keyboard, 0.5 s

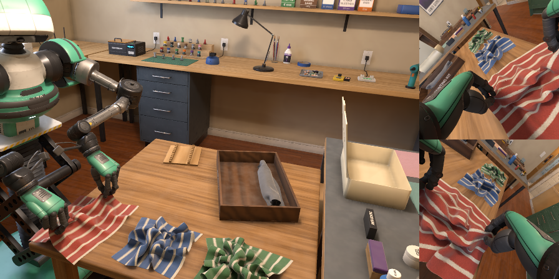R -403 627 725, 1 100 2, 95 -1 -31, 0, tips 15 42 123, 23 54 125, 5 52 124, -10 43 56, -22 42 51. L -320 624 901, 0 100 -2, -89 1 45, 0, tips 15 -42 123, 24 -53 125, 6 -53 124, -10 -43 56, -22 -42 51. Base. Camera 1425, 2 42 91, 100 -4 0

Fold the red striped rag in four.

R> d2 r28 w2 k1 e1 L> d5 r36 w5 q1 l1
